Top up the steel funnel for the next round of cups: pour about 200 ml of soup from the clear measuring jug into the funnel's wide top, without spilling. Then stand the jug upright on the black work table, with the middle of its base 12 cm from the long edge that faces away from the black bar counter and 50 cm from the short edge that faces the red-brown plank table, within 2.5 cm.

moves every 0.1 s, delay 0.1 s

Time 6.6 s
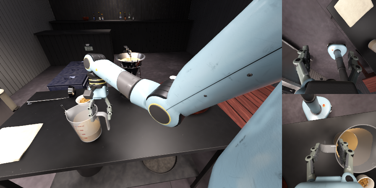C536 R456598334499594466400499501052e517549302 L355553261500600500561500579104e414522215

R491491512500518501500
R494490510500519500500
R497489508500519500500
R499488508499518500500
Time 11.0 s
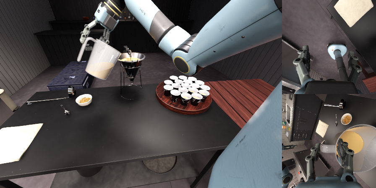C536 R449532371434575491560559554052e538531332 L355553261500600500562500579104e414522214

hold
R502497502
R503497505500500501500
R505496510499500502500
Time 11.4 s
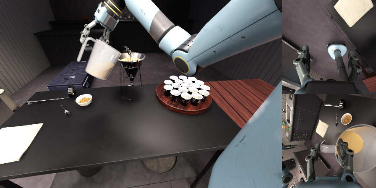C536 R449532371434575491560559554052e538530332 L355553261500600500562500579104e414522214

R508495515497500503500
R510493522496500505500
R512494526496501506500
R514493530495501506500
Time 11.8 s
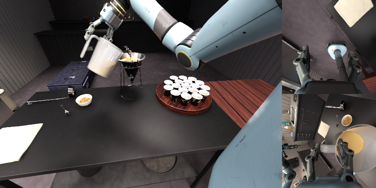C536 R451530378430571487556565551052e541527335 L355553261500600500562500579104e414522214

R515492532493500507500
R516492532493500508500
R516492531493500508500
R515492529492500509500
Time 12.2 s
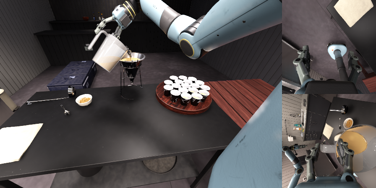C536 R458528392423560480548576544052e543520340 L355553261500600500562500579104e414522214

R514492525492500509500
R512492516494500508500
R509490508495501507500
R507491504495501506500
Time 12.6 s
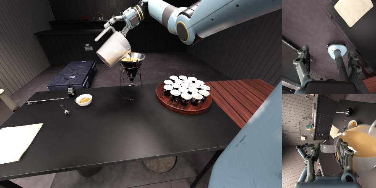C536 R464525403415546473536587535052e540511344 L355553261500600500562500579104e414522214

R506492503495500506500
R505493503496500505500
R505494503497500504500
R504495502498500503500
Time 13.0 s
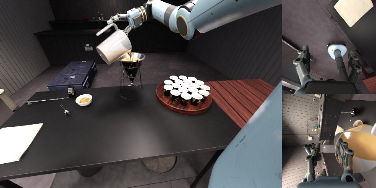C536 R466522405412536471529592528052e540508345 L355553261500600500562500579104e414522214

R503496501498500502500
R502497500498500502500
R502497500
R502497500499500502500
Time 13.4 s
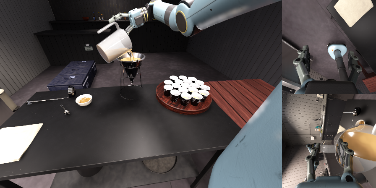C536 R467521406411533470526593525052e539506346 L355553261500600500562500579104e414522214

R502497500499500502500
R502497500498500502500
R502497501498500502500
R502497501499500502500
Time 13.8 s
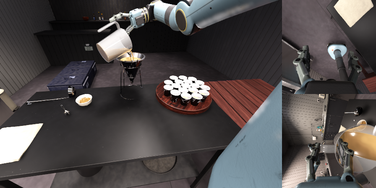C536 R468521406410530469523595523052e538505346 L355553261500600500562500579104e414522214

R502497500499500502500
R503498500499500502500
R503498500499500502500
R502497500499500501500
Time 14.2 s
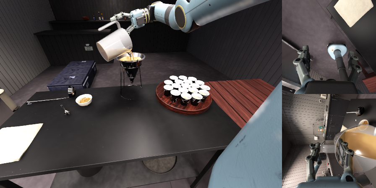C536 R469520407409527468520595522052e538503347 L355553261500600500562500579104e414522214

R501498500
hold
hold
hold
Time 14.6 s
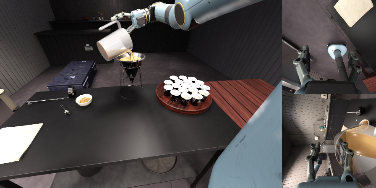C536 R469520407409526468520596521052e537502347 L355553261500600500562500579104e414522214

hold
hold
hold
hold
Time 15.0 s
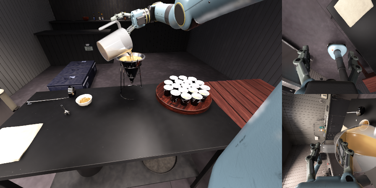C536 R469520407409526468520596521052e537502347 L355553261500600500562500579104e414522214

hold
R499499498501500499500
R497501497502500498500
R495504494504500495500
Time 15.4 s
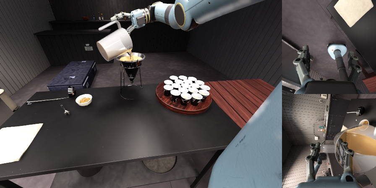C536 R469520407409527468521595522052e538503347 L355553261500600500562500579104e414522214

R492506491506500492500
R489505487508499490500
R488504483510499488500
R489501477511498487500
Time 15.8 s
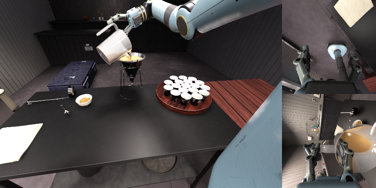C536 R465523403413541471532590530052e540509345 L355553261500600500562500579104e414522214

R492497472512496487500
R496499468512494487500
R500504465512494488500
R505513463511493488500
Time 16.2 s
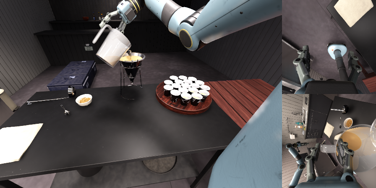C536 R461523392426563477548574547052e542516342 L355553261500600500562500579104e414522215

R510521462511493488500
R514527462512492489500
R518532462512492489500
R521534462511492490500
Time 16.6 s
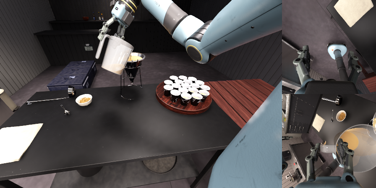C536 R465532376441579485555553564052e550524337 L355553261500600500562500579104e414522215

R523533462510492490500
R525530461510492491500
R526528460511493491500
R528525458511493492500
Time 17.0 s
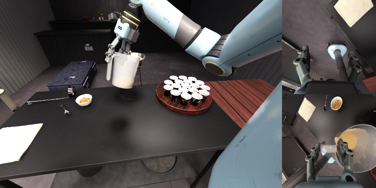C536 R474547360455589494554533578052e563531330 L355553261500600500562500579104e414522214

R529523458510493493500
R529523458509493493500
R529524459508493493500
R528528462507494494500
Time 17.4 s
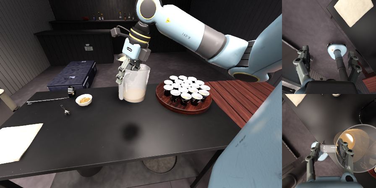C536 R485558342464593505548514587052e578533322 L355553261500600500562500579104e414522215

R526534466506495496500
R523540471505496497500
R520544476503497497500
R515548481502498498500
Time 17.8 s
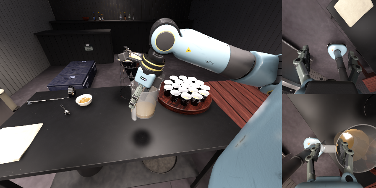C536 R496573327469594512542502591052e590538307 L355553261500600500562500579104e414522215

R512550486
R508546490
R505539495
R502527498
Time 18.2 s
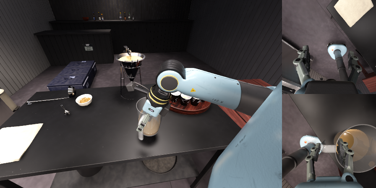C536 R502595320470595513540500592052e593546285 L355553261500600500562500579104e414522215

R501516499
R501508499
R501504499
R500501500
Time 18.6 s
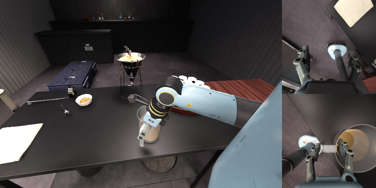C536 R502604320471595513540500592052e591549278 L355553261500600500562500579104e414522215

hold
hold
R500501500500500500523
hold
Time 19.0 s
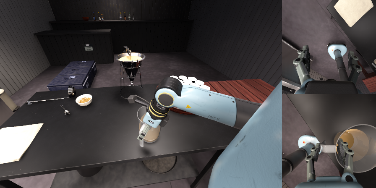C536 R502604320471595513540499592052e590549277 L355553261500600500562500579104e414522215

hold
hold
hold
R501499500
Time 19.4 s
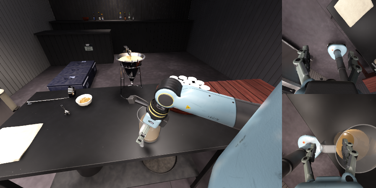C536 R502604320471595514540499592076e590550277 L355553261500600500562500579104e414522215

hold
R501497499
R502493499
R504486498
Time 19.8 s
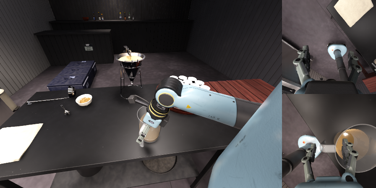C536 R502604320471595513540499592076e591549277 L355553261500600500562500579104e414522215

R507480497
R509473496
R509470496500499500513
R508472496
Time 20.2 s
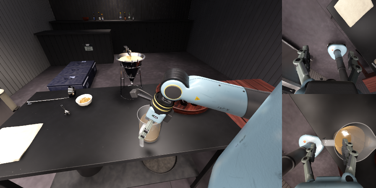C536 R505595319471595514540499592076e597544284 L355553261500600500562500579104e414522215

R507477496500500499516
R505484497
R503491498499500500500
R501496499
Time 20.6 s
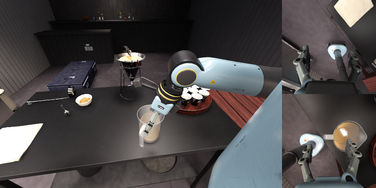C536 R508585317472595514540498592093e603534295 L355553261500600500562500579104e414522215

hold
hold
hold
hold
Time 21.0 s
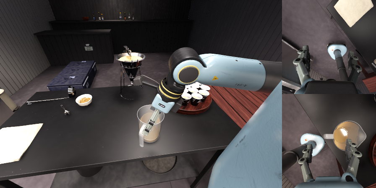C536 R508584317471595513540499592093e603532298 L355553261500600500562500579104e414522215

hold
R501500501
hold
R500499501
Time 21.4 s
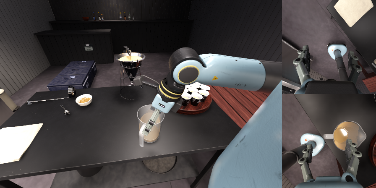C536 R508584317471595513540499592093e603532298 L355553261500600500562500579104e414522215

hold
hold
hold
hold
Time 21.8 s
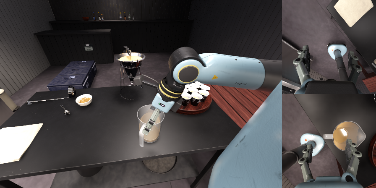C536 R508584317472595513540499592093e603531299 L355553261500600500562500579104e414522215

hold
hold
hold
hold
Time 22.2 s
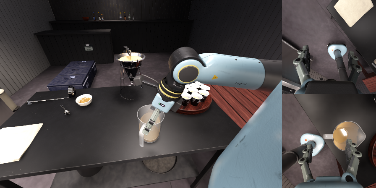C536 R508584317471595513540499592093e603531299 L355553261500600500562500579104e414522215

hold
hold
hold
hold
